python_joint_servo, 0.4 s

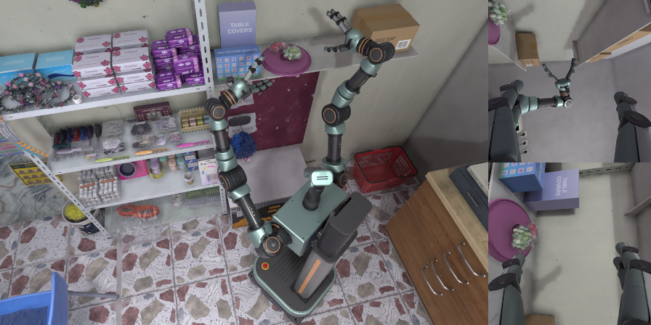R joints 149 16 47 2 -113 -13, 376 -411 1554, 99 -8 -13, 13 -2 99, 126, tips 0 -75 146, 12 74 147, -12 74 147. L joints 113 -12 48 98 -69 155, 438 -99 1503, -18 -94 30, 0 31 95, 126, tips 0 75 146, 12 -74 146, -12 -73 147. Torso joints 453. Camera -185 638 2286, 40 -40 -82, -71 -70 0
right.servo_j([2.597, 0.278, 0.824, 0.035, -1.970, -0.223])
right.gripper.move(0.126)
right.move_thumb(0.000, -0.075, 0.146)
right.move_index(0.012, 0.074, 0.147)
right.move_middle(-0.012, 0.074, 0.147)
left.servo_j([1.964, -0.212, 0.832, 1.709, -1.210, 2.697])
left.gripper.move(0.126)
left.move_thumb(0.000, 0.075, 0.146)
left.move_index(0.012, -0.074, 0.146)
left.move_middle(-0.012, -0.073, 0.147)
torso.move(0.453)

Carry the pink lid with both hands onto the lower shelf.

right.servo_j([2.552, 0.289, 0.908, 0.054, -2.011, -0.218])
right.move_index(0.012, 0.074, 0.146)
left.servo_j([1.917, -0.219, 0.898, 1.689, -1.209, 2.719])
left.move_middle(-0.012, -0.074, 0.146)
torso.move(0.494)
